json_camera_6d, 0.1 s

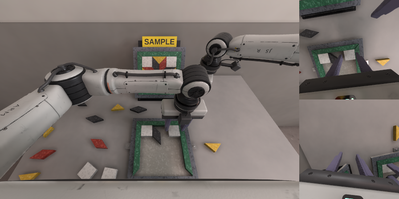R 220 -15 565, 0 61 80, -37 74 -56, 56. L 103 116 470, 0 61 80, 100 0 0, 54. Base. Head 0 53. Camera 495, 0 -61 -79
{"right": {"position": [0.220, -0.015, 0.565], "rotation": [0.927, 0.298, -0.227, -0.374, 0.738, -0.562], "gripper": 0.056}, "left": {"position": [0.103, 0.116, 0.470], "rotation": [-0.001, -0.795, 0.606, 1.000, 0.001, 0.002], "gripper": 0.054}, "base": [0.000, 0.000, 0.000], "head": [-0.001, 0.918]}

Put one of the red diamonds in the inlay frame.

{"right": {"position": [0.220, -0.015, 0.565], "rotation": [0.927, 0.298, -0.227, -0.374, 0.738, -0.562], "gripper": 0.056}, "left": {"position": [0.081, 0.099, 0.478], "rotation": [-0.002, -0.796, 0.606, 1.000, 0.001, 0.003], "gripper": 0.054}, "base": [0.000, 0.000, 0.000], "head": [-0.002, 0.916]}
